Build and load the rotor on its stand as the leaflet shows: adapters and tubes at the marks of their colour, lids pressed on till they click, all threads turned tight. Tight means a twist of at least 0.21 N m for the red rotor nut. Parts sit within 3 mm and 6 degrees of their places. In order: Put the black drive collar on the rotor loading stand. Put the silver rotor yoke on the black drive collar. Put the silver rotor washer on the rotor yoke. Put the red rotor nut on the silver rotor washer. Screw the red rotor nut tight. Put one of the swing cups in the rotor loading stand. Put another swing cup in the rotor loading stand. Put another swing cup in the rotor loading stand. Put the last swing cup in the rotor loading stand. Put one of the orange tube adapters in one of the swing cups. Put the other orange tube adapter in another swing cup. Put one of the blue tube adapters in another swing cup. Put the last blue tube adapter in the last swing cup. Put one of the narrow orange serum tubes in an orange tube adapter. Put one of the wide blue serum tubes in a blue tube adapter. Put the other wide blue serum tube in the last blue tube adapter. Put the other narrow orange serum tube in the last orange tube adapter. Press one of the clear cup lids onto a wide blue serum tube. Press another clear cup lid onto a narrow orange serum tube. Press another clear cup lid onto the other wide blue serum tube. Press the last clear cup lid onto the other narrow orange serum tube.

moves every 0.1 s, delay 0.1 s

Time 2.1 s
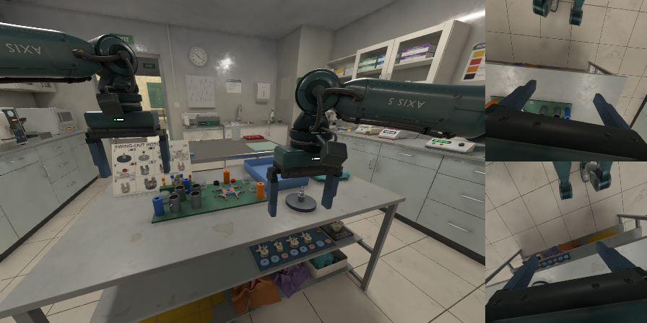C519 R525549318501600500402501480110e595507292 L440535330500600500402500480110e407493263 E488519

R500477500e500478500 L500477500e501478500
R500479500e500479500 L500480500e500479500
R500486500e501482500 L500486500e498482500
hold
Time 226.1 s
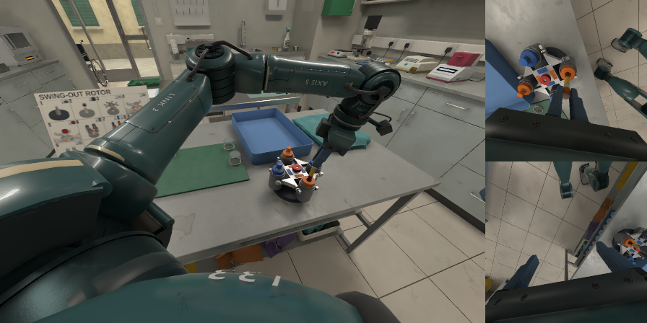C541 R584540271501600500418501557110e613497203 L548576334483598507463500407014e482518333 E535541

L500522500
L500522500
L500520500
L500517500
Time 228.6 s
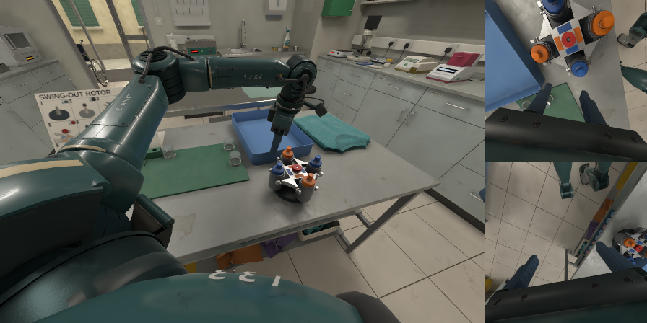C541 R584540271501600500418501557110e613497203 L520575357490599505463501407059e454521340 E535541

L461508533499500498500e467509499
L462511532499500498500e469511498
L462515532500500497500e471511497
L463520531500500497500e475512497
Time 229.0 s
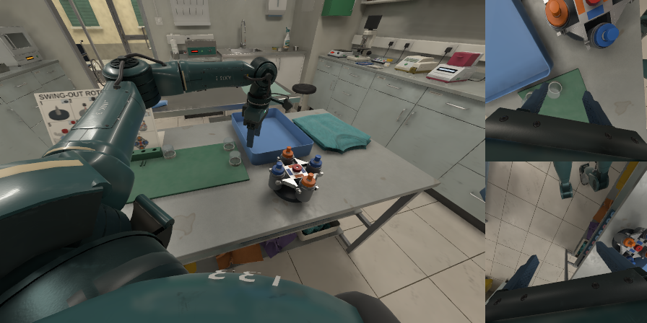C541 R584540271501600500418501557110e612497203 L503579371495600503462501407066e439524339 E535541

L467525528499500498500
L473532522499500498500
L480538516500500498500
L489534509500500498500
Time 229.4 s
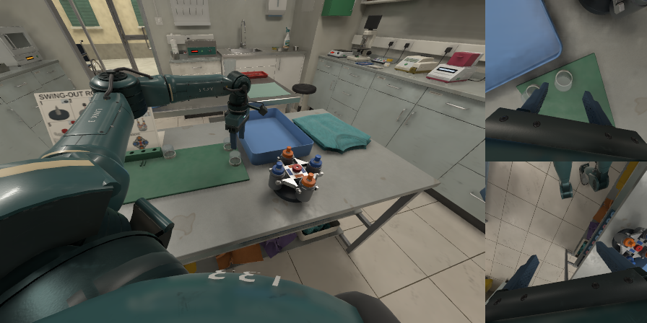C541 R584540271501600500418501557110e613497203 L490591382498600502463501407066e430529338 E535541

L496525504
L499513501
hold
hold
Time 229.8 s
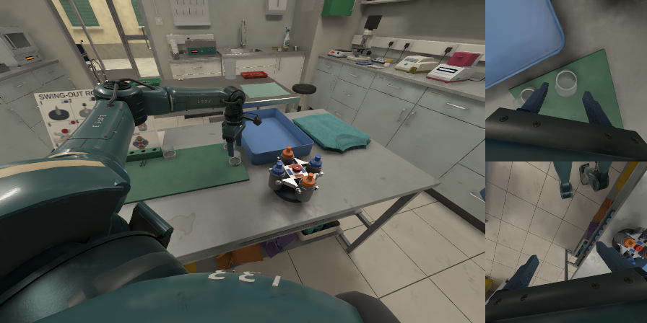C541 R584540271501600500418501557110e612497203 L488600383500600502463502407066e428534338 E535541

hold
L500508500499500499500
L500515500498500499500
L500520500
L500520500
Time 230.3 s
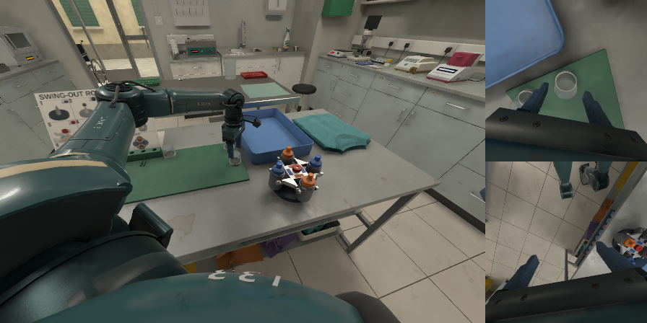C541 R584540271501600500418501557110e613497203 L488603383501600501463501407066e429535338 E535541

L500518500
L500515500
L500509501
L500505500
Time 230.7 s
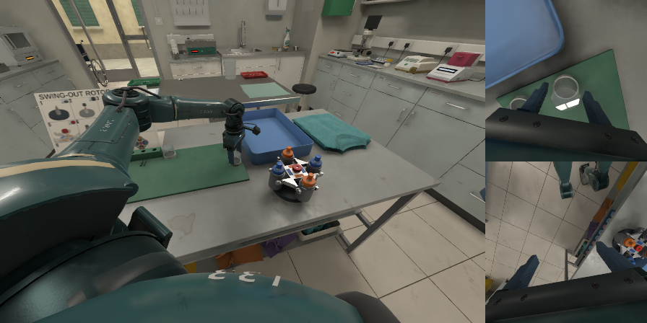C541 R584540271501600500418501557110e613497203 L488611383501600501463501407066e430538339 E535541

L500502500
hold
L500500500500499500460
L500500500500499500460
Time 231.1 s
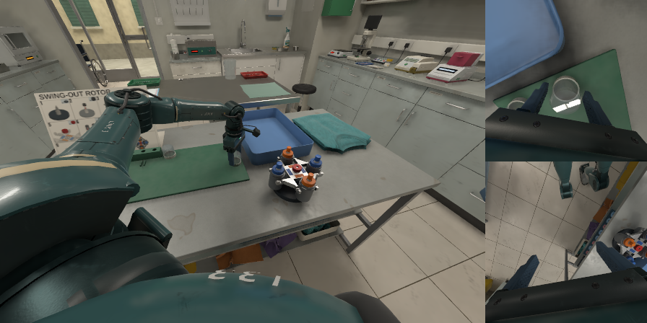C541 R584540271501600500418501557110e613497203 L488613383501600501463501407066e430539339 E535541

L500500500500500500460
L500500500500500500460
L500500500500500500490
L500500500500500500490
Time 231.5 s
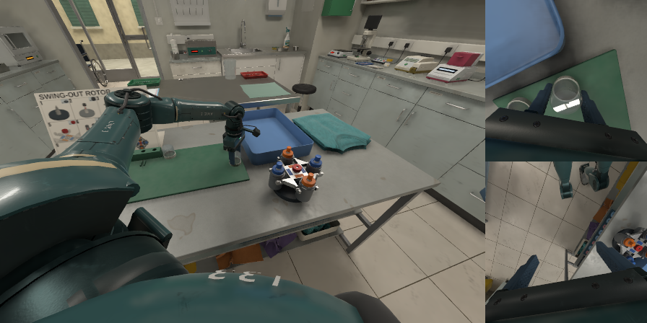C541 R584540271501600500418501557110e613497203 L488613383501600501463501407052e430539339 E535541

L500500500500500500490
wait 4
L500490500
L501479500
L503466499e497484498
L507458497
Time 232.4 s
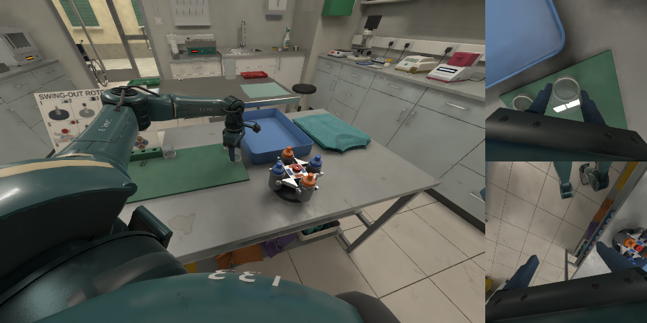C541 R584540271501600500418501557110e613497203 L489607383501600501463501407052e429537339 E535541

L513454495
L520454492
L526458490
L532462488
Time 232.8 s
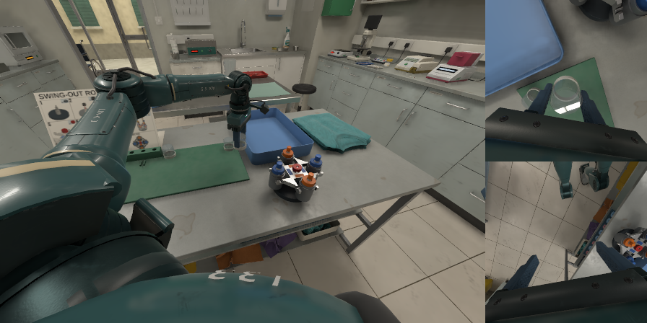C541 R584540271501600500418501557110e612497203 L495587381501600501463501407052e431529339 E535541

L538467486
L541472484
L543477483
L545480483e538486500
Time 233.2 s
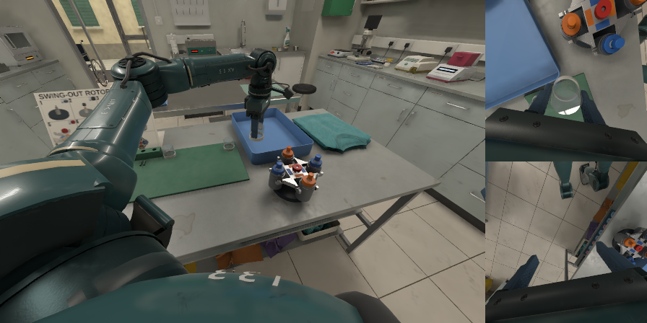C541 R584540271501600500418501557110e612497203 L511573375500600500463501407052e442523340 E535541

L546485482
L547489482
L548492481
L548495481
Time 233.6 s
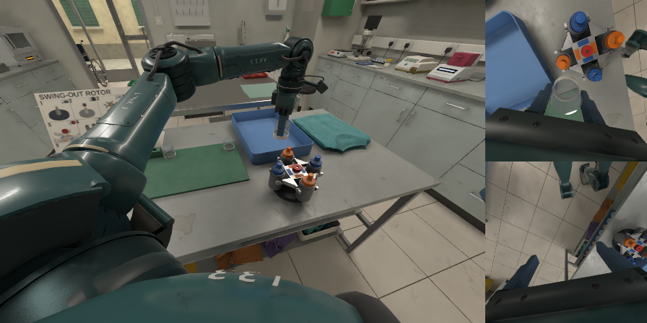C541 R584540271501600500418501557110e613497203 L531567367500600500463500407052e459519339 E535541

L548499481
L547504482
L545511483
L540517485
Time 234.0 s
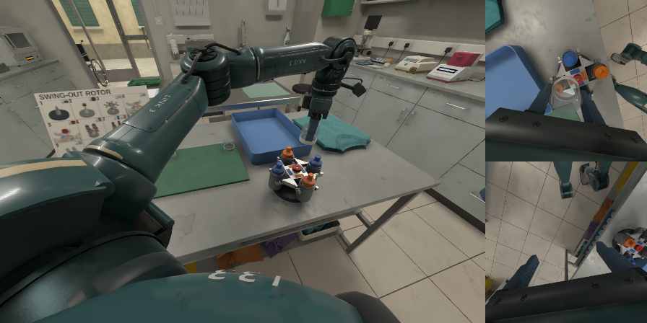C541 R584540271501600500418501557110e613497203 L552568359500600500463500407052e479519335 E535541

L524521491
L509520497
L501513500
hold
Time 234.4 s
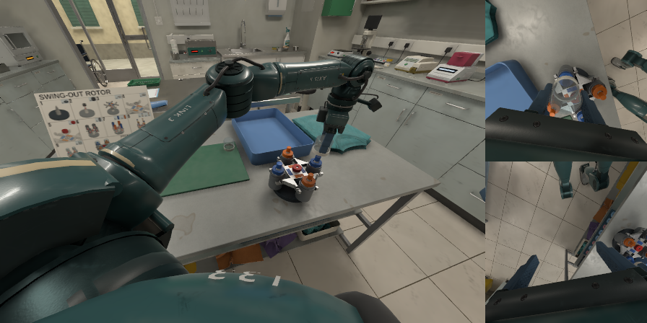C541 R584540271501600500418501557110e613497203 L561576355500600500463500407052e490524331 E535541

hold
hold
L500509500
L501520500
L501527501
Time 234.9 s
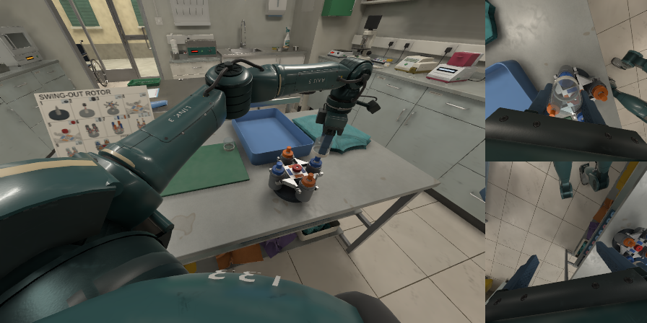C541 R584540271501600500418501557110e613497203 L561577356501600500463501407052e489525331 E535541

L500526501
L500522500
L500517500
L500514500
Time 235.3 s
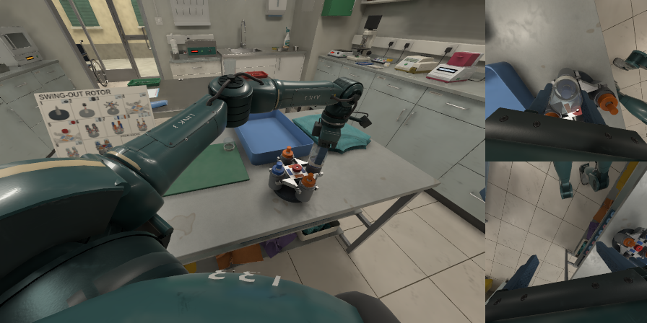C541 R584540271501600500418501557110e613497203 L561589356500600500463500407052e489530332 E535541

L500512500
L500513500
L500516500499500501500
L500517500
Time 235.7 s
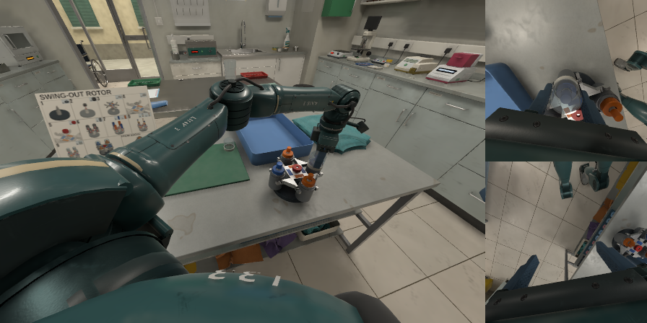C541 R584540271501600500418501557110e613497203 L561592356501600501463501407052e490532333 E535541

hold
hold
L500511500
L500506500
L500503500
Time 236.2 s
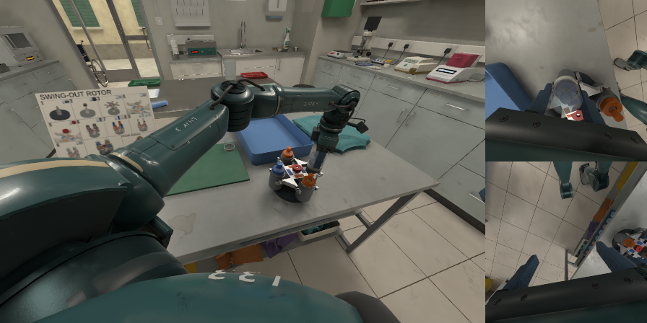C541 R584540271501600500418501557110e613498203 L561592356500600500463500407052e490532332 E535541

L500500500
L500497500
L500496500
L500495500
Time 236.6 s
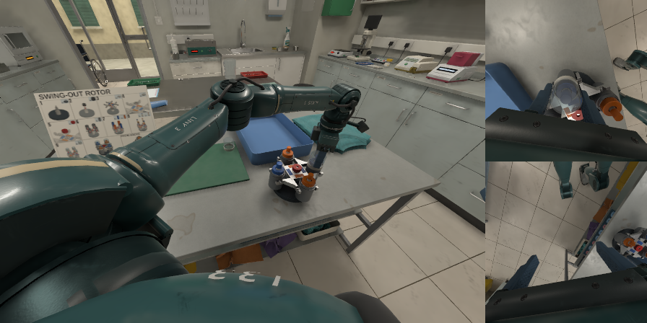C541 R584540271501600500418501557110e612497203 L561591356500600500463500407052e490532332 E535541

hold
hold
hold
L500501500
L500503500500500500510
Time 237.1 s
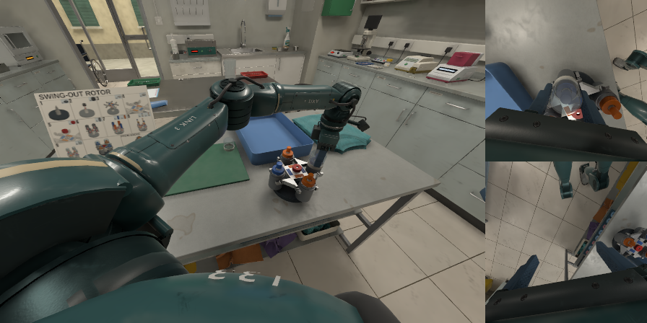C541 R584540271501600500418501557110e612497203 L561590356500600500463500407052e490531332 E535541

hold
hold
hold
hold
hold
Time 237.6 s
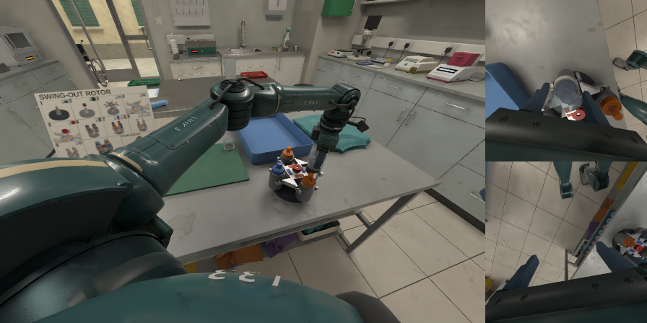C541 R584540271501600500418501557110e613497203 L561591356500600500463500407062e490532332 E535541

L500491500
L499480500
L495469504500502500500
L487463509500503501500e491479501
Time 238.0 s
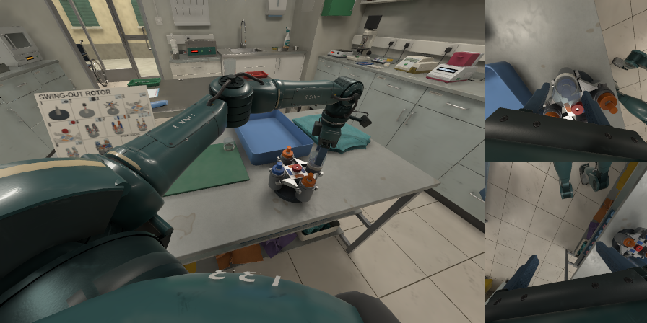C541 R584540271501600500418501557110e613497203 L561585356500600500463500407062e490530332 E535541

L474470517501505502500e481481506
L463481525501507502504e472488511
L457491529501507502500e468494513
L456494530501507502500
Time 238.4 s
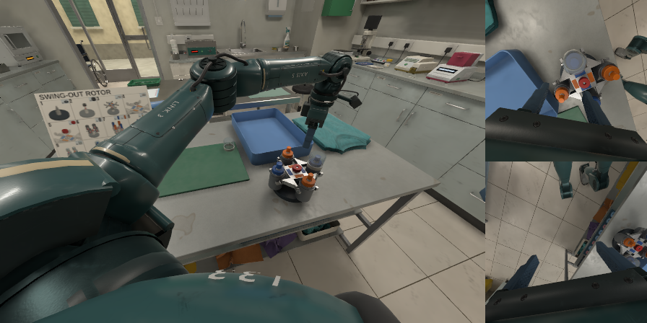C541 R584540271501600500418501557110e613497203 L551575363498600501456500410064e482523335 E535541

L456497529501507503500
L456498530501507503500
L457501530501507502500
L457502529501507502500
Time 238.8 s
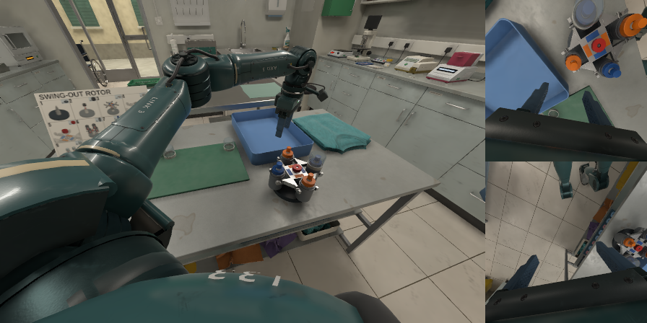C541 R584540271501600500418501557110e613497203 L529573377495600503446500416066e468522339 E535541

L456504529502507502500
L456506529502507502500
L456508530502508502500
L457510530501507502500
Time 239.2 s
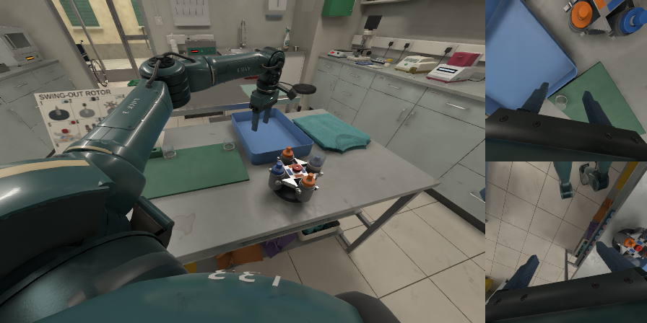C541 R584540271501600500418501557110e613497203 L510575390493600507437500422066e456523340 E535541

L458512529502507502500
L459515528502507502500
L460520527502507502500
L462525526502507502500
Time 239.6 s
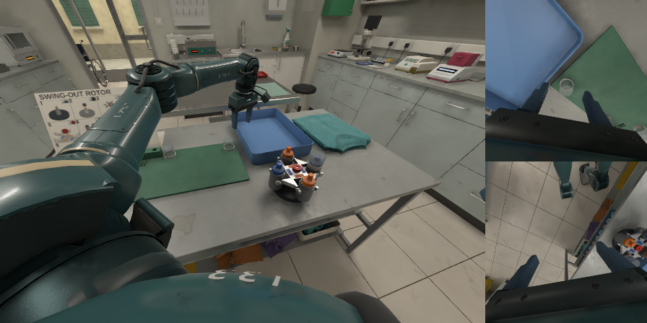C541 R584540271501600500418501557110e613497203 L492581402491599510429501430066e447527341 E535541

L468532521502507502500
L477535516502507502500
L487532509
L495524503501502501500e499508500
